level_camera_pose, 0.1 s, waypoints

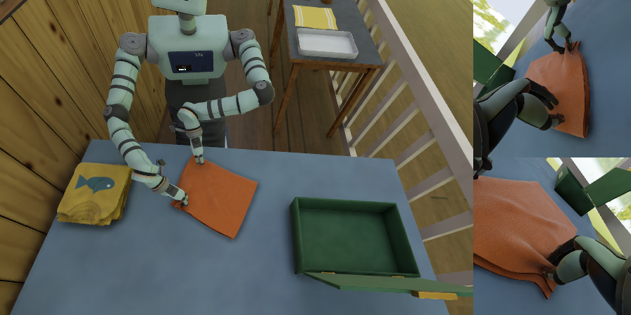R -174 879 346, 0 100 0, 92 0 -40, 5, tips 11 33 103, 17 50 105, 3 51 105. L -120 859 524, 1 100 0, -37 1 93, 18, tips 13 -25 104, 18 -55 105, 3 -56 105. Base. Camera 1697, 4 85 53, 100 -5 0
R457720337500600500592500460005t500500500i500500500m500500500 L470715381501600500463501593018t500500500i500500500m500500500 B500500500

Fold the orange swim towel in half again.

R456720336500600500592500460000t504520491i499484494m501493497 L470714382501600499481501598031t500510500i500492500m500492500 B500499500
